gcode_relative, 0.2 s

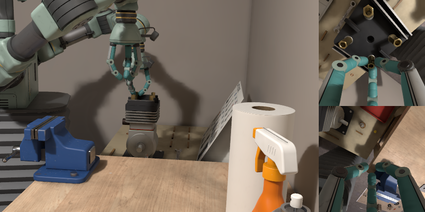R 400 -216 348, 0 0 -100, -25 -97 0, 16, tips 0 -16 147, 14 9 147, -14 8 146. L 459 64 249, 0 1 -100, -53 -85 -1, 13, tips 0 15 144, 14 -9 145, -11 -4 144. Base. Camera 315 -1334 494, 16 97 -21, 99 -16 3

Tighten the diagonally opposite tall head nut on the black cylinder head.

T1 G91 G1 X0.0 Y0.0 Z0.0 A0.0 B0.0 C0.0 S16.2
T2 G91 G1 X0.1 Y-0.3 Z3.1 A0.0 B0.0 C0.0 S10.0
T2 M100 (thumb) 0.0 -2.1 0.1
